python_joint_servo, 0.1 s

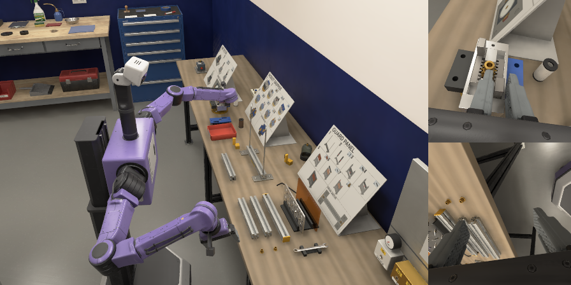R joints 134 107 64 119 66 105 70, 417 -418 117, 32 29 -90, -94 -1 -34, 94. L joints 105 68 59 58 18 97 68, 488 777 83, -14 82 -56, 99 16 0, 21. Torso joints 644. Base. Camera 365 -1338 1138, 2 84 -54, 100 -4 -2
right.servo_j([2.333, 1.860, 1.124, 2.082, 1.151, 1.834, 1.218])
right.gripper.move(0.094)
left.servo_j([1.837, 1.187, 1.025, 1.013, 0.307, 1.693, 1.186])
left.gripper.move(0.021)
torso.move(0.644)
base.move(0.000, 0.000, 0.000)

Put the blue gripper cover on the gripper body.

right.servo_j([2.332, 1.859, 1.124, 2.081, 1.151, 1.835, 1.218])
left.servo_j([1.873, 1.190, 1.022, 1.018, 0.293, 1.719, 1.150])
